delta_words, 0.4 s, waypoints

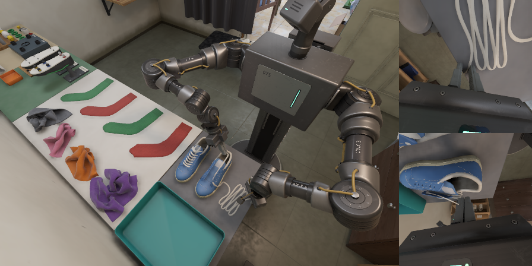R 84 788 426, 36 84 -41, 59 13 80, 1. L 206 907 234, 0 100 0, -24 0 97, 17. Base. Camera 920, -4 83 56, 100 4 0

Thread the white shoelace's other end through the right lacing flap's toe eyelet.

R right 0 close 1 L left 7 down 2 away 1 B500500500
